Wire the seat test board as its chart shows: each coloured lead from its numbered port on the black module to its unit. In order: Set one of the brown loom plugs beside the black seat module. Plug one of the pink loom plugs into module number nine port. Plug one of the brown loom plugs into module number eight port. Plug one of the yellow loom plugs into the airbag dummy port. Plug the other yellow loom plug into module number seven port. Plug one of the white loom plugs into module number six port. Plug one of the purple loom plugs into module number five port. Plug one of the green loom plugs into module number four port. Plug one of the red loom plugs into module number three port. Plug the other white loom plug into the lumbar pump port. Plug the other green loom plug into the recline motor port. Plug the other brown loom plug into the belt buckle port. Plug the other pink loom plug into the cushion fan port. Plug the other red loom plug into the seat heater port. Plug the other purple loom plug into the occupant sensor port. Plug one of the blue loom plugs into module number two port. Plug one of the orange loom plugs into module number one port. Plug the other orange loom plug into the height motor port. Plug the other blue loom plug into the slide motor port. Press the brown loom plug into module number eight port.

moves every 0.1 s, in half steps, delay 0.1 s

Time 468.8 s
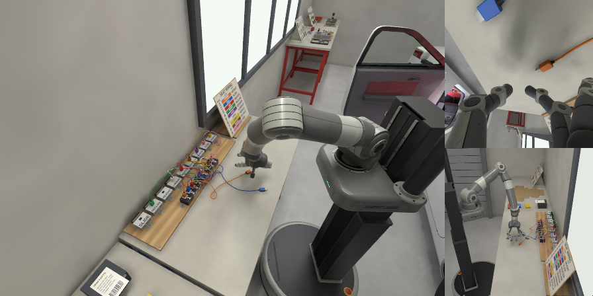C541 R548720470527583549407508537024t500475676i530622660m500523678r470624657e538586374

R453508499514500504500
R472504500508498504500
R487500500504498502500
hold
hold
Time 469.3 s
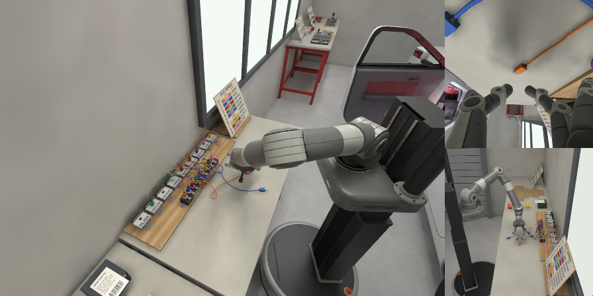C541 R534721470524576560407500538024t500475676i530622660m500523678r470624657e539598363

hold
hold
R498508501500510500500
R494516502500522500500
R491522505500530500500
R491524505500536500500
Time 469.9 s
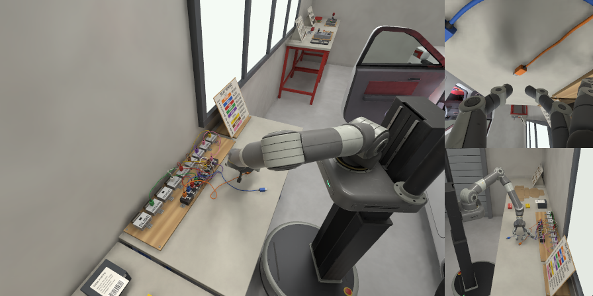C541 R533723470529576558411500545024t500475676i530621660m500523678r470624657e538601364

R493526503500538500500e477546532
R493526503500536500500e478546533
R495526504498526501500e482534532
R498526504498518501500
R500522500500510500500
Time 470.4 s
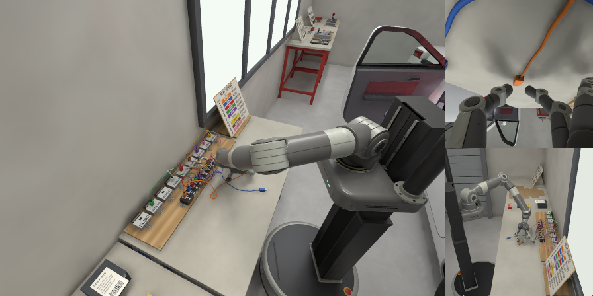C541 R532729471545576547428499570024t500475676i530621660m500523678r470624657e532612372

R499516498
R500508500
hold
Ri500504496
hold
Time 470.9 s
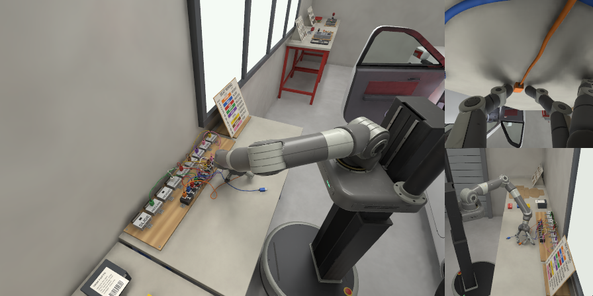C541 R531733471548576544433499574024t500476676i530622660m500523678r470624657e531616373

Rt500505500i500503497m500495500
hold
Rm500495500
Rt500505500m500495500
Rt500501500m500498500
Rt500505498i500501499m500491497r500497502
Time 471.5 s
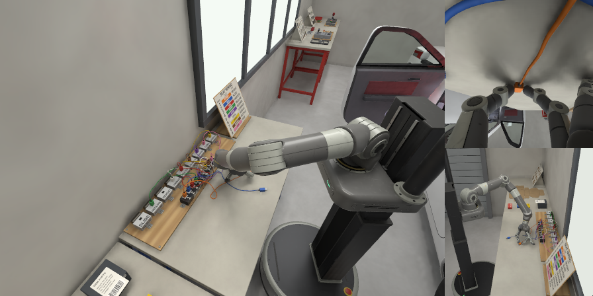C541 R531733471548576544433499574016t500479676i530622660m500518679r470624657e531615374

Rt500510496i500498502m500484493r500493506
Rt500513495i500494505m500480491r500493506
Rt500513495i500491507r500492506
Rt500514494i500490508r500492506
Rr500492506
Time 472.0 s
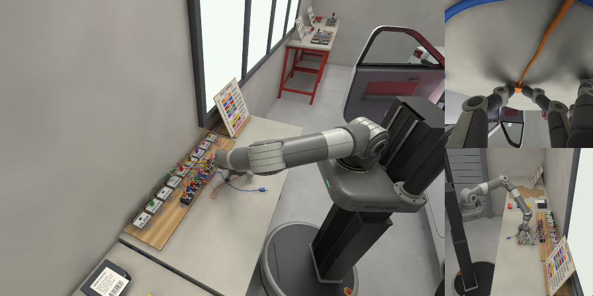C541 R531733471548576544433499574013t500480676i530620662m500515677r470617663e531615373

Rr500492505
Rt500514495i500490507r500492505
R504490499497500497500r500492505
R504466499r500492505
R490438488498504507500i500492505r500492504
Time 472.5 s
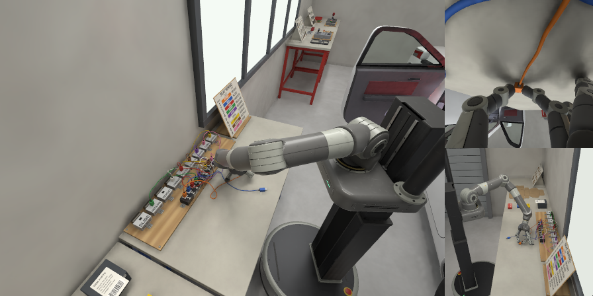C541 R532731471547576544433499574012t500480676i530611668m500516677r470604672e532614373

R467416465498514523500t500510497i500493504m500488496
R447416440496520534500t500508497i500493504m500490496r500496502
R433432423497522538500t500507497i500494503m500492497r500496502
R426446415497522538500t500508497i500495503m500489496r500497501e544436456
R422450414496522539500t500510496i500496502m500487495e546446455
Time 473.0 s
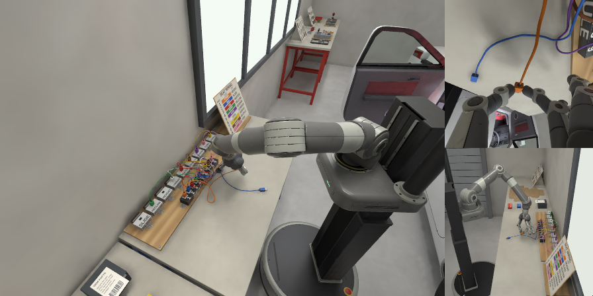C541 R518712456531588537447484583013t500480676i530601674m500517678r470596676e539592367

R422450414497522541500t500511496i500496502m500484494e548448458
R424452415497522541500t500512495i500498501m500483493e550456457
R419456416497522541500t500513495i500498500m500481492
R413460421497522541500i500498500
R403464432496522539500
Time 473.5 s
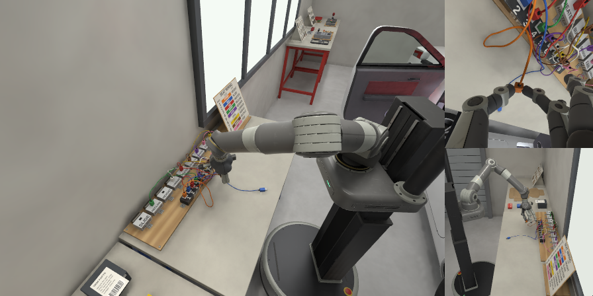C541 R498700434504595532472471592012t500480676i530597676m500516677r470594676e553580354

R393472448497522541500i500498501
R388480457497522541500
R383484464497520541500
R379488474498520542500e489548483
R377492491498520542500e480556491
